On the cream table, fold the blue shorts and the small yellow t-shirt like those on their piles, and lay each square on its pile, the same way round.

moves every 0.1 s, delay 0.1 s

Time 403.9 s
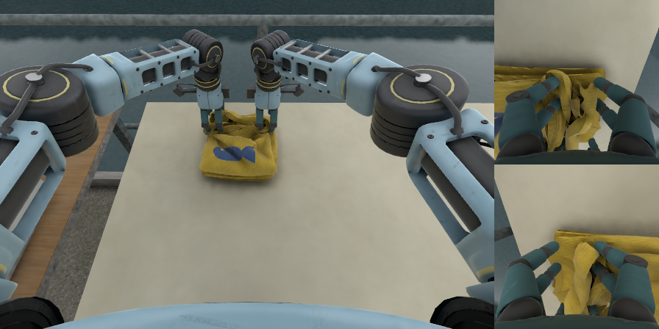C558 R512627370500600506501506400048t519468631i519532631m481531631r481468631e554555304 L476627370501600504499496600048t518532631i519468631m481470631r481532631e436555304 E500557

R499498500507500500500m500501500 L500498500508500500500
R499496502511500500500 L500497502512500500500
R498496503513500500500 L500497505515500500500m500500499
R498497506515500500500 L500497508517500500500m500501499e486489499
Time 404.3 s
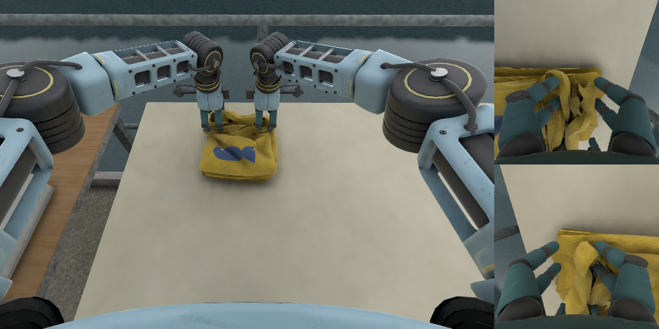C558 R512626371500599515501515401048t519468631i519532631m481532631r481468631e558553305 L476626371500599514500486599049t518532631i519467631m481467632r481532631e432554303 E500557

R498497509515500500500 L501498511516500500500e490492498
R499498514515500500500i500500501m500500501e504494500 L500499515516500500500e495495499
R500499518514500501500e500498500 L501500519515500500500i500501500m500502500
R500499521513500501500e496499500 L500500522513499500500m500502500
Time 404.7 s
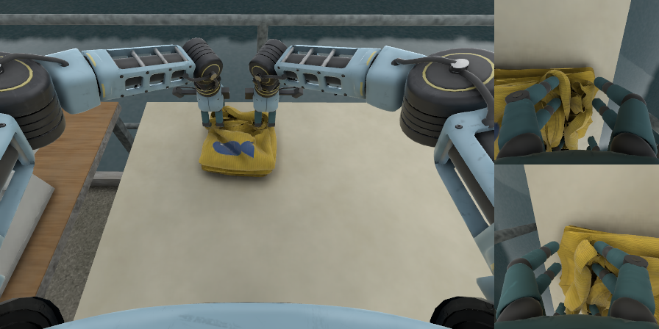C558 R511625375500595532501532405048t519468631i519533631m481532631r481468631e562550305 L476625375500595531500469595049t518532631i519467631m481467631r481532631e427550303 E500557

R501501521511500500500 L500502522511499500500
R500501521509500500500 L500502522509500500500
R500502520507500500500 L500503520508500500500m500502501
R500502517505500500500 L499504517506500500500m500501501
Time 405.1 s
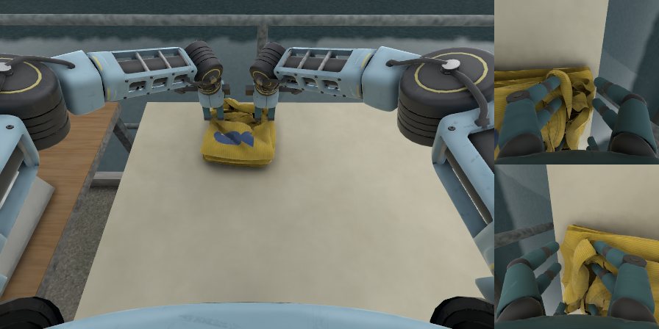C558 R511625383500590543501543410048t519468631i519532632m481532631r481468631e560550305 L476624383500591542499458591047t518532631i519469631m481469630r481532631e429551304 E500557

R500502512504500500500m500501500 L500504513505500500500
R500502507 Li500498500
Ri500500499 Lm500499501
Rm500502500
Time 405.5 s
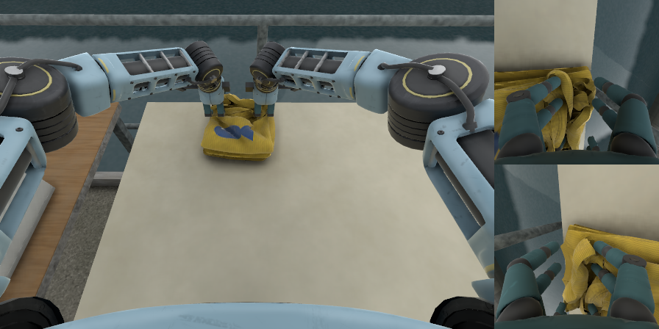C558 R511624387500588547501547412048t519468631i519532631m481531631r481468631e558552306 L476624387501589546499454589047t518532631i519469631m481470630r481532631e431552304 E500557

Lm500498501
Li500497501m500497502
hold
Lm500497502
hold
Ri500500501 Lm500497501
Lm500496501
hold
Li500497500
Lm500496501
hold
Lm500495501
hold
R500503499 L500505500
R500503497 L500505498
R500503494 L500505494m500495501
